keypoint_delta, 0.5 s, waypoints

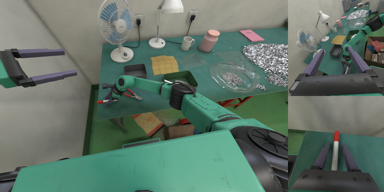R -248 570 294, -67 73 -11, -16 0 99, 43. L -252 214 249, 68 37 63, 58 25 -77, 80. Camera 1335, 0 87 50, 100 0 0

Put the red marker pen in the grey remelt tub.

R500500500493500542507500457 L500500500500500500500500500
